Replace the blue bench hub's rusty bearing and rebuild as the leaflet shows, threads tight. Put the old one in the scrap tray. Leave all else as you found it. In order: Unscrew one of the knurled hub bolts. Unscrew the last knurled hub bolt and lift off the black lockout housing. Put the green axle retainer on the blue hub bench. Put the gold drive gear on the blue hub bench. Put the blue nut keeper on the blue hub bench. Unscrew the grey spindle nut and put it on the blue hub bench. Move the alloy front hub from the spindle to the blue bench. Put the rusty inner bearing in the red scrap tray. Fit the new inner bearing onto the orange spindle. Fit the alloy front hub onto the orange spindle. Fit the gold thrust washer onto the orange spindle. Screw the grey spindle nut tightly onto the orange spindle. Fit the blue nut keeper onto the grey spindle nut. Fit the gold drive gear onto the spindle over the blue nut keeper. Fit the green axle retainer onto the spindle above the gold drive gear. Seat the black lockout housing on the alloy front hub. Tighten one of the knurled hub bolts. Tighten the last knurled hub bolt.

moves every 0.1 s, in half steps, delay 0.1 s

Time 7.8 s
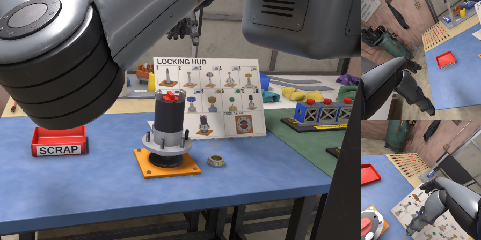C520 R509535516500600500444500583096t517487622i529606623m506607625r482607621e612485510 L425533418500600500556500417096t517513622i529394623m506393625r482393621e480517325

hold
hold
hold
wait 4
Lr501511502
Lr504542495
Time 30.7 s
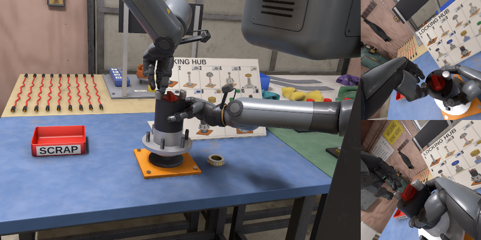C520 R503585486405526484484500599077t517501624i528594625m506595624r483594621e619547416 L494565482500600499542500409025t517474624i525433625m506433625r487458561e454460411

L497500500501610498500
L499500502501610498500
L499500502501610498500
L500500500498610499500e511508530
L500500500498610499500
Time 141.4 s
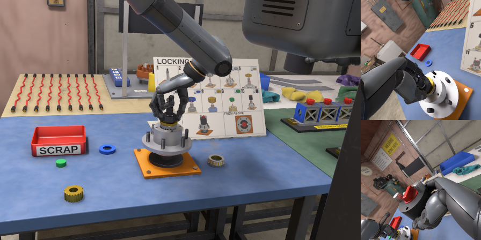C520 R598539511405526484484500599077t509501623i528592625m506595625r483596621e684485428 L503587485500600500599500489033t512478623i526427624m506430624r486458556e471489431

L500500500499516502500t500502500i500498500m500498500
L500498500502544501500t502508500i501493500m500493500r500501502e487476494
L500498500502574501500t503511500i501488500m500487500r500501505
L500498497500594500500t504508500i501492500m500487499r500501505e467448480
L498500496500604500500i500497500m500493500r500501506
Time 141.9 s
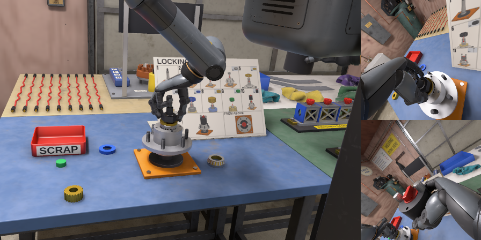C520 R598539512405526484484500599077t509501623i528592625m506595625r483596621e684484428 L503587485500600500591500458048t513486623i527420624m506422624r487459558e468485430

L498498496501610498500i500501500m500500501r500501505e448470446
L498498496500610497500t501500500m500503500r500501505
L498500493500610500500m500503500e455492439
Rt510543496m500487499r501494500 L498500496500610500500
L497500497501610498500
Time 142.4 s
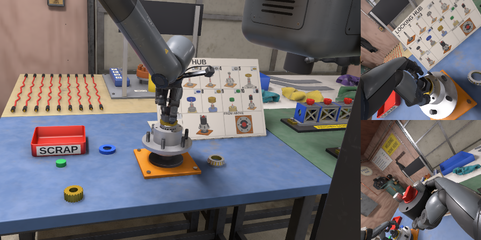C520 R598539511405526484484500599077t509501623i528592625m506595625r483596621e684485428 L503586485499600499511500401056t516489623i527417624m506417624r487460566e456476418

L497498497501610498500
L495500496498610499500
L494500498498610499500e506538502
L496500499498608499500
L496500499498608499500
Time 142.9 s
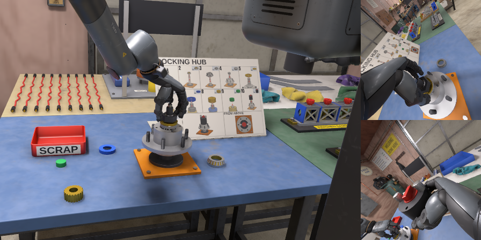C520 R598539511405526484484500599077t510500623i528593625m506595625r483595621e684485428 L503587484499600500426499433055t517489623i527417624m506418624r487460567e453481412

L499498502498610499500
L502498501500610500500
L503498503500610500500
L502498501500610500500
L502498501500610500500
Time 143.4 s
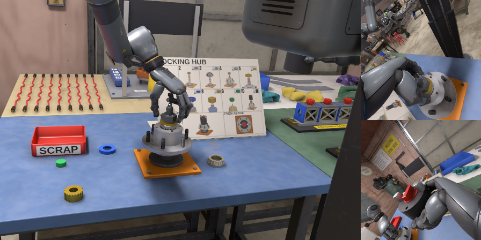C520 R598539512405526484484500599077t510500623i528593625m506595625r483595621e684485428 L502587484500600500408500540055t517489623i527417624m506418624r487460567e468489429

L502498501500608500500
L503498500499608502500
L503498500499610502500
Rt507543495r501494501 L503498500502610501500e540482523
L503498500502610501500e523478516
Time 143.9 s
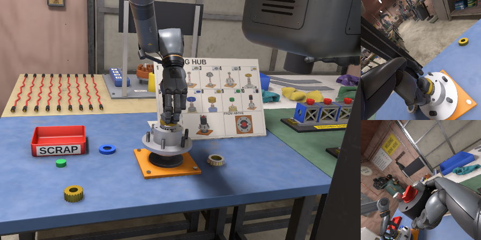C520 R598539512405526484484500599077t510500623i528593625m506595625r483595621e684485428 L502587485500600499487501599055t517489623i527417624m506418624r487460567e487490442

L503498500500610500500
L504500498500610500500e506460508
L503500497500610500500e493460502
L501498498500610500500e487458500
L501498498502608501500e477462494
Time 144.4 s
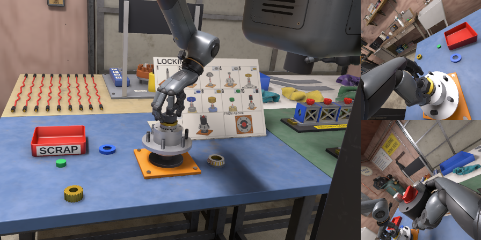C520 R598539511405526484484500599077t509501623i528593625m506595625r483596621e684485428 L502587485500600499580500560055t517489623i527417624m506418624r487460567e490481444

L501498498502608501500
L501500498500608500500
L500498497500606500500
L500498497500598500500
Rt510543496r501494500 L500498497500584500500
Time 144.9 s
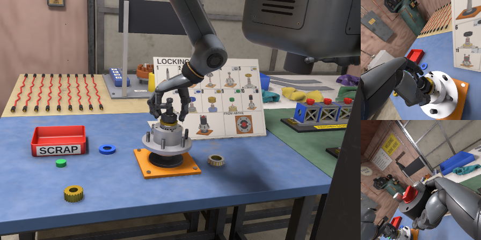C520 R598539511405526484484500599077t509501623i528593625m506595625r483596621e684485428 L503587485500600499592500461055t517489623i527417624m506418624r487460567e485467443

L500498497501548498500
L500500497
L497500497500500500500
hold
hold
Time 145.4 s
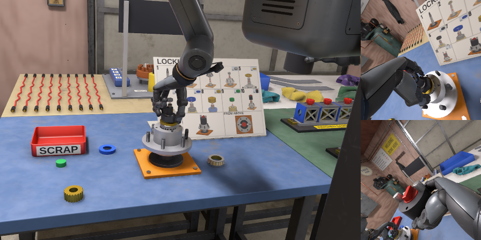C520 R598539511405526484484500599077t510501623i528593625m506595625r483595621e684485428 L503587484500600499570499428055t517489623i527417624m506418624r487460567e484462442

hold
Lt500495500i500505500m500504500
Lm500505500
Lt500495500i500505500m500505500
L500500500502498501500t500496500i500505500m500505500
Lt500496500i500505500m500505500
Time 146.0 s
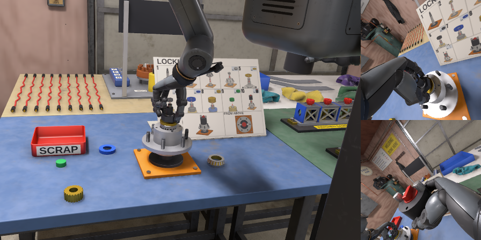C520 R598539511405526484484500599077t510501623i528593625m506595625r483595621e684485428 L503587485500600499570499429047t517485623i526422624m506422624r487460567e484462442

L500498497500498500500i500505500m500505500
L500498497501494498500t500497500i500505500m500505500
L500498497501484498500t500496500i500499500m500505500
L500500497500456500500i500499500m500505500
L500500497500428500500t501495499i500504499m500502499
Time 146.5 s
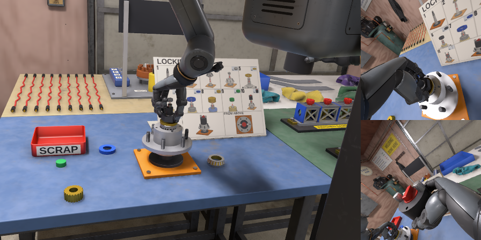C520 R598540512405526484484500599077t510501623i528593625m506595625r483595621e684485428 L502587485500600500575500434038t517481623i526426625m506428625r487460567e484463442

L500500497500408500500t502483497i499510498m500508497r500500497
L500500497500396500500t503473493i499515497m500513495
L500498497498392499500t503469491i499516496m500515494r500500497
L500498497498392499500t504469491i499517496m500517494r500500497
L500498497500392500500i499517496r500500497
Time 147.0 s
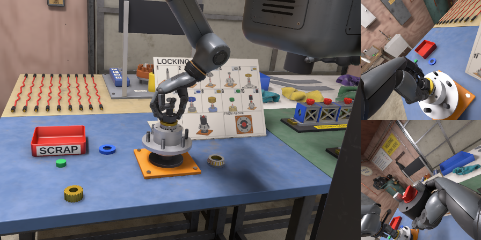C520 R598540512405526484484500599077t510501623i528593625m506595625r483595621e684485428 L502587485500600500599500515034t516479623i526427624m506429624r487460564e486476443

L500498497500392500500r500500497
L500500497501392498500r500500497
L500500497503392500500
Rt508543495r501493501 L500500497500392500500t504469490r500499497
L498500499500392500500
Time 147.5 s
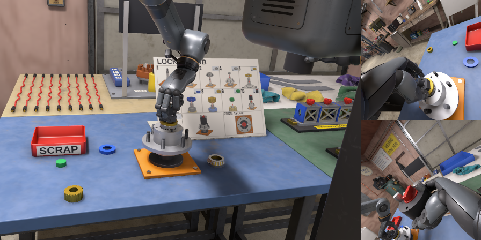C520 R598539511405526484484500599077t510501623i528593625m506595625r483595621e684485428 L502586485500600500546500589034t516479623i526428624m506429624r487460560e487491441

L498500499500392500500
L497500497502392501500r500499499
L497500497502392501500
L497500497500392500500
L497500497501392498500
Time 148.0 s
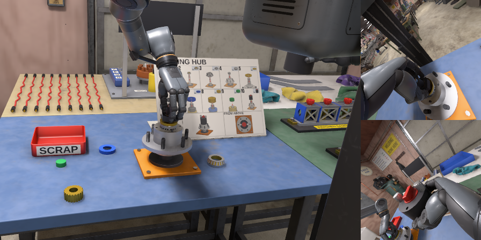C520 R598539511405526484484500599077t509501623i528593625m506595625r483595621e684485428 L503586485499600499439500579033t516478623i526427624m506429625r487458557e477499432

L497500497503392500500
L497500497502390501500
L495500496502390501500
L495500496502392501500e445478420
L495500496503396500500
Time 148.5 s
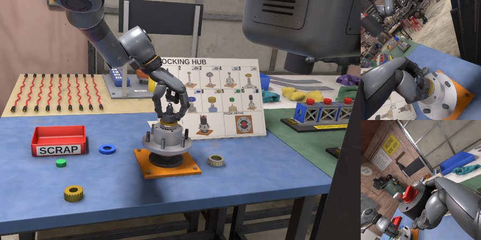C520 R598539511405526484484500599077t509501623i528593625m506595625r483595621e684485428 L503586485500600499400500497033t516478623i526427624m506429625r487458557e458500411

L495500496503414500500
L497500497502432501500t506469490r500499499
L497500497502442501500
L503500497502448501500
L508500496500456500500
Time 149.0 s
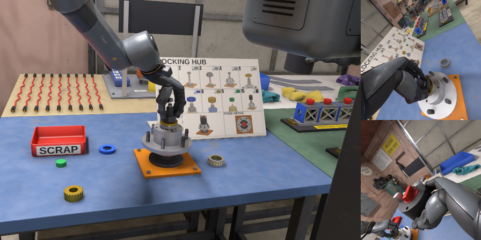C520 R598539511405526484484500599077t509501623i528593625m506595625r483595621e684485428 L503586485500600499439500421033t517478623i526427624m506429625r486457556e451488405

Rr501494500 L507500495500462500500e576368618
L503498497500464500500e585406600
L500498497500464503500e560444559
L501498496502464501500e528482526
L501498496502458501500e515494513
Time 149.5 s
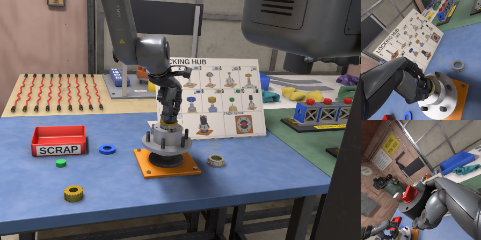C520 R598540512405526484484500599077t509501623i528593625m506595625r483596621e684485428 L503586485501600500473500404033t517479623i526428624m506430624r486457556e466462428

R497494495 L501498498500442500500e521496518
L501498498500426500500e517506517
R503494500 L503498500502412501500e504530508
L503498500500400503500e484564494
L503500497499394502500e477596484
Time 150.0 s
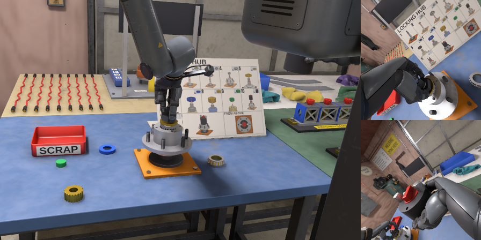C520 R598539511405526484484500599077t509501623i528593625m506595625r483596621e684485428 L503586485501600501534500406033t517480623i526428624m506431624r486457556e469464432

L500500497500392500500
L501500496500396500500
L503500497499406502500
L503500497499432502500
R500496497 L503500497500468500500
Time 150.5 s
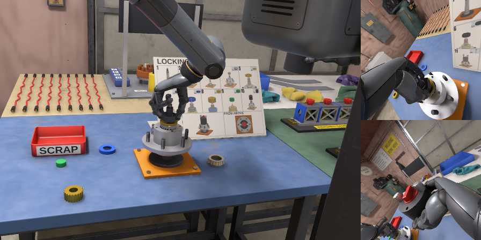C520 R598539511405526484484500599077t509501623i528593625m506595625r483596621e684485428 L502586485500600500595500468033t518479623i526428624m506431624r486457556e470484432

hold
Lt503468490i499516496
hold
Lt502469490i499515496m500514494
Lt501485497i499507499m500507498
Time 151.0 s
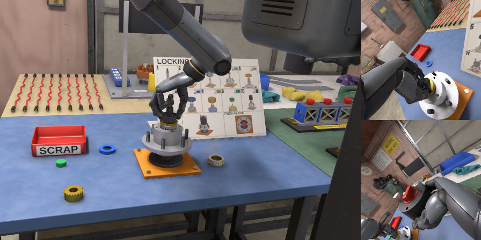C520 R597539511405526484484500599077t509501623i528593625m506595625r483596621e684485428 L502586485500600500599500490033t518479623i526428624m506431625r486457556e472487433

Lt501500500i500501500m500501500
L503500497500502500500t500501500i500499500m500499500
Lt500502500i500499500m500499500
L501500498500506500500t500502500i500499500m500498500
L500500497500510500500t500503500i500498500m500498500
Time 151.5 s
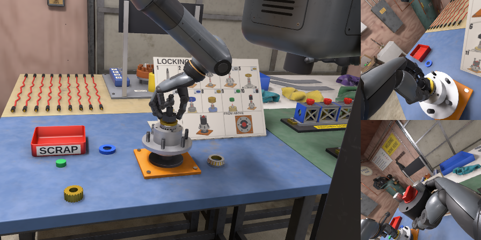C520 R598539511405526484484500599077t509501623i528593625m506595625r483596621e684485428 L503586485500600500599500489038t518481623i526425625m506428625r486457556e472487433

L500498497501530498500t500508500i501491500m500490500r500502504e490480497
L498498499500562500500i501489500m500490500r500503506
L498498499500586500500t499505500i501492500r500503507
L498498496501600498500i500499500r500501506e451472456
L498498496501608498500i500503500r500500505
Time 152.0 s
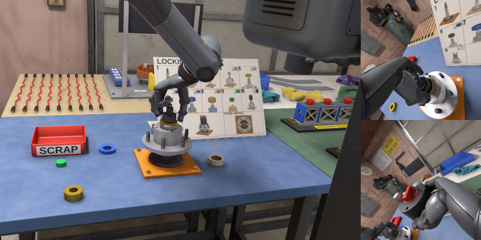C520 R598540511405526484484500599077t509501623i528593625m506595625r483596621e684485428 L503586485500600499580500440056t517489624i527415625m506417625r487460562e467481430

L497500495500610500500e449480442
L498500496501610498500m500501500
Rt510542496r501493501 L498500499501610498500
L497500497501610498500
L497498497500610500500
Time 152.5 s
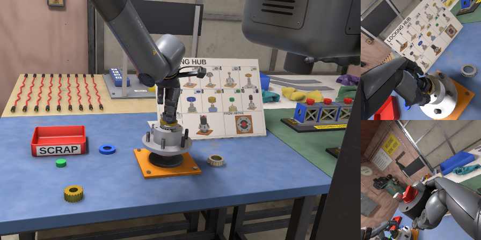C520 R598539511405526484484500599077t510501623i528593625m506595625r483595621e684485428 L503586485499600500488500401055t517489624i527418625m506418625r487460566e455475416

L494498498500610500500
L494500498498610499500e497546487
L494500498498608499500
L494500498498608499500
L497498500498610499500
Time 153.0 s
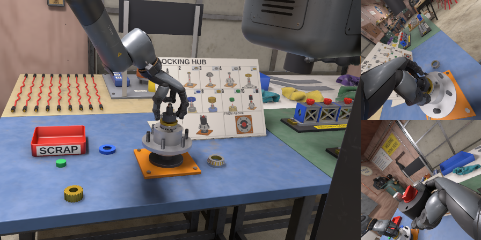C520 R597539511405526484484500599077t511501623i528593625m506595625r483595621e684485428 L502586484499600500408499460055t517489624i527418625m506418625r487460566e454483413

L500498503498608499500
Rt507543495r501495500 L502498504500608500500
L500498503500610500500
L500498503500610500500
L502498501500610500500
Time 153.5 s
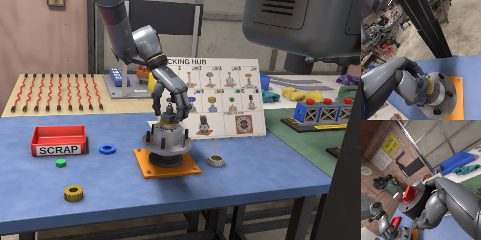C520 R598540511405526484484500599077t509501623i528593625m506595625r483596621e684485428 L502586485500600500420500560055t517489624i527418625m506418625r487460566e470490430

L503496500499610502500
L503496500500608503500
L503498500502608501500
L500500500500610500500e536478522
L501498498499610502500e520476514
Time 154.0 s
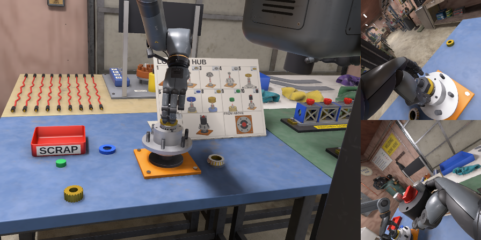C520 R598540511405526484484500599077t509501623i528593625m506595624r483596621e684485428 L502586485500600500511500599055t517489624i527418625m506418625r487460566e488489442

L501498498500608500500
L503498500500610500500e500456506
L501500498502610501500e486464498
L501498498502608501500e477464494
L501498498500608500500e474462491
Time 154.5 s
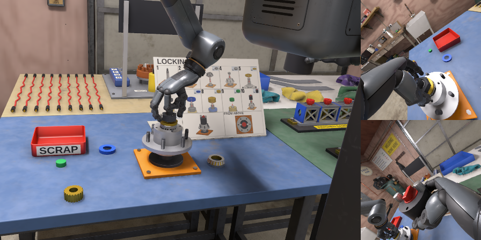C520 R598540511405526484484500599077t509501623i528593625m506595624r483596621e684485428 L502586485500600499592500540055t517489624i527418625m506418625r487460566e489479444

L501498498500608500500
L500498497503608500500
L500498497503602500500
L500498497500592500500
L500500497500562500500
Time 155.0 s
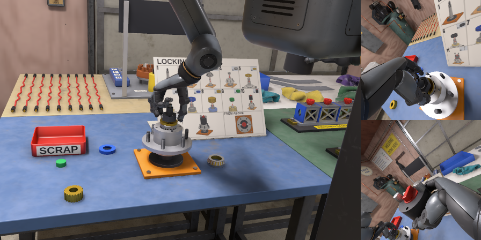C520 R598539511405526484484500599077t509501623i528593625m506595624r483596621e684485428 L503586485500600500583500444055t517489624i527418625m506418625r487460566e483466442

L500500497500526500500
hold
L498498499
Rt510542496r501493501
hold
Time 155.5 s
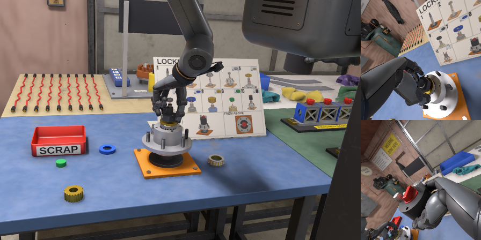C520 R598540511405526484484500599077t509501623i528593625m506595624r483596621e684485428 L503586485500600499570499428055t517489624i527418625m506418625r487460566e482462441

Lt500498500i500502500m500503500
Lt500495500i500505500m500506500
hold
Lt500495500i500505500m500506500
L500500497500498500500t500496500i499505500m500506500
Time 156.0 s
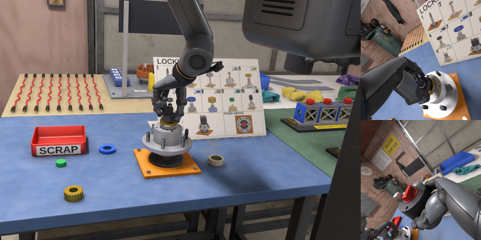C520 R598539511405526484484500599077t511501623i528593625m506595625r483595621e684485428 L503586485500600499570500428046t517485624i526422625m506423625r487460566e482462441

Lt500496500i499506500m500506500
L500500497500498500500t500496500i499506500m500501499
L500498497500494500500t500496500i499506500m500500499
L501498498500486500500t500496500i500501500
Rt507542495r501495500 L501500498500460500500t501491498i500506498m500507498r500500499
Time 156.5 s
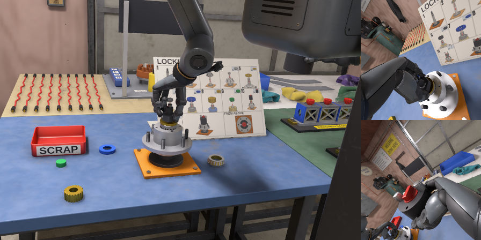C520 R598540511405526484484500599077t511501623i528593625m506595625r483595621e684485428 L502586485500600499572499431037t517481624i526428625m506426625r487460566e483463441

L500500497500430500500t502480496i499511497m500512497r500500497
L498498499502408501500
L498498499500396500500t503479495i499512497m500511497r500500497
L498498499500392500500t504475493i499513496m500511496r500500497
L498498499500392500500t505472492i499515496m500513496r500500497
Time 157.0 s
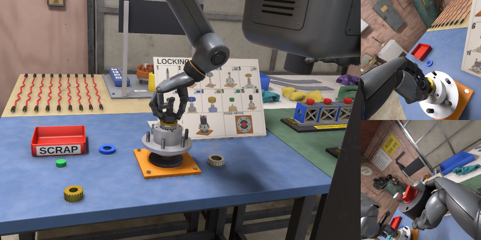C520 R598540511405526484484500599077t509501623i528593625m506595624r483596621e684485428 L502586485500600499600500492033t515479623i526429625m506429624r487460563e485473443

L498498499500392500500t505469490i499516496m500514495r500500497
L498498499502392501500r500500497
L497498497502390501500
L496498499501390498500i499517495r500499498
L496498499501392498500
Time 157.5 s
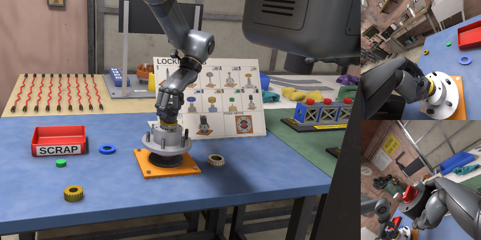C520 R598540511405526484484500599077t509501623i528593625m506595624r483596621e684485427 L503586485500600499548501588032t516478623i526429625m506429624r487460559e487489442

L495498496502392501500
L495500496502392501500r500499499
L495500496500392500500
L495500496500392500500
L494500495502392501500t506470490r500499499
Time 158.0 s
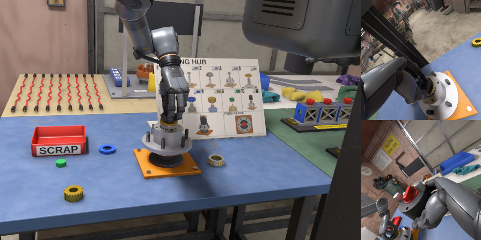C520 R598540512405526484484500599077t509501623i528593625m506595624r483596621e684485428 L503586485500600499449501586032t515478623i526429624m506429624r487458557e481499435

Rt510542496r501493501 L495500493503392500500
L495500493503390500500
L495500493502390501500
L495500493502390501500
L498500493502392501500
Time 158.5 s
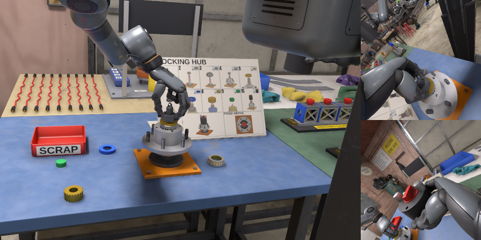C520 R598540512405526484484500599077t510501623i528593625m506595625r483595621e684485428 L503586485500600499400500499032t516478623i526429625m506429624r486457556e461501416

L498500493503394500500
L498498493503410500500e467454462
L500500494502430501500e480432502
L502500494502440501500
L507500495502444501500
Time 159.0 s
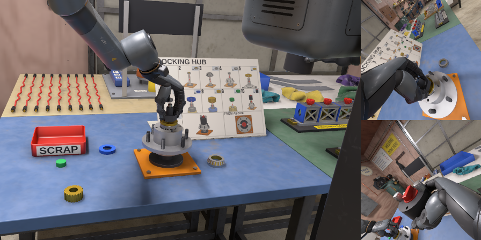C520 R598539511405526484484500599077t511501623i528593625m506595625r483595621e684485428 L502586485500600499435499424032t517477623i526428625m506429624r486457556e451492403

Rt507542495r501495500 L509500495501454498500
L509498495500462497500e577382614
L505496497498462499500e580414591
L504496495500460503500e559452557
L504496495502462504500e529480524
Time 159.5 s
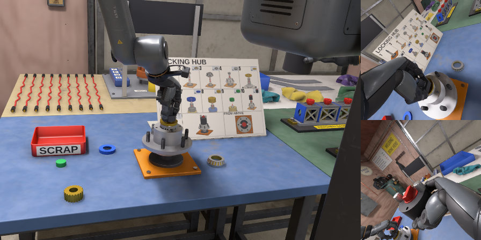C520 R597540512405526484484500599077t509501623i528593625m506595624r483596621e684485428 L502586485501600499472500404032t516479623i526430624m506430624r486457556e464463426

L505496497502452501500e517492514
L504496498500434500500e519498518
L504496498500422500500e517510517
L504496498502410501500e499542504
L504496498500398503500e479574490
